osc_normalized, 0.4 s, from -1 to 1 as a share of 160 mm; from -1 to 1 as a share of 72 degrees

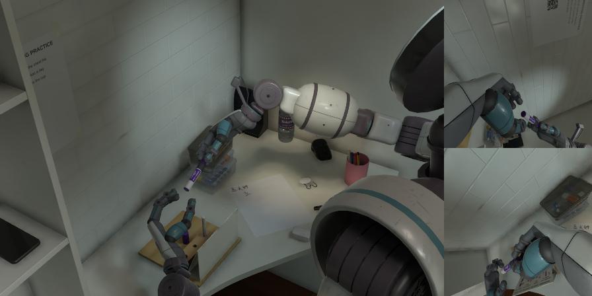R 710 -6 283, -28 89 -37, 75 -3 -66, 6, tips 21 44 153, 33 69 154, 9 72 154. L 662 122 227, 32 -88 34, -94 -35 -1, 36, tips 21 -30 153, 34 -86 155, 9 -86 155. Base. Camera -236 706 1177, 63 -51 -59, -65 -76 -3

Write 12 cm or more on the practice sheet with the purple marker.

[-0.002, 0.000, 0.160, 0.000, 0.000, 0.000, 1.00, -0.001, -0.009, 0.006, -0.002, 0.009, 0.003, 0.000, 0.000, 0.000, 0.031, -0.048, 0.199, -0.002, -0.011, -0.010, 0.40, 0.000, 0.000, 0.000, 0.000, 0.000, 0.000, 0.000, 0.000, 0.000, 0.000, 0.000, 0.000]
